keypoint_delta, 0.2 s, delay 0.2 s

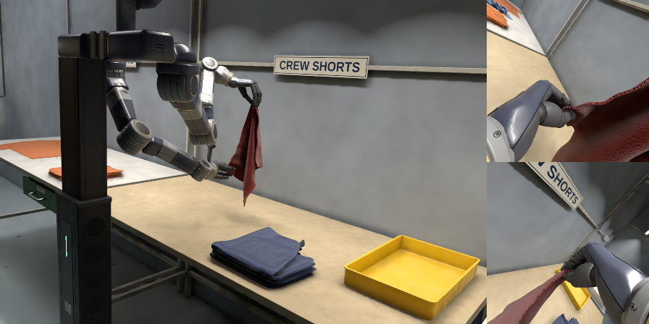R 55 103 1698, 47 88 -1, 88 -47 -2, 0, tips 14 41 125, 22 54 127, 3 52 126, -13 47 122, -28 48 109. L -28 389 1735, 84 22 51, 52 -2 -85, 0, tips 15 -38 125, 23 -52 126, 4 -49 125, -12 -47 122, -27 -49 110. Base. Camera 612, 1 20 98, 100 -6 0

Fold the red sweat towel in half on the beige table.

R509512483491504515491505519t507539479i497476489m501488494l500500500 L461500539522479449531479453t504461479i495523488m501510495r500500500l499499500 B500500500
